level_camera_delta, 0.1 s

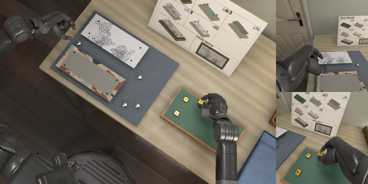R 274 1414 340, -46 85 26, 50 0 87, 5, tips 16 33 124, 15 61 126, 6 45 63, -10 43 56, -22 42 51. L -236 1287 580, 54 82 -18, -33 0 -95, 15, tips 15 -25 124, 15 -68 126, 7 -44 74, -10 -40 66, -21 -39 60. Base. Camera 1498, 1 97 26, 100 -1 0

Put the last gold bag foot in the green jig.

R529500455498500499495t501510497i502489497m500500501r500500500l500500500 L500500500500500500501t500501501i500500500m500500500r500500500l500500500 B500500500
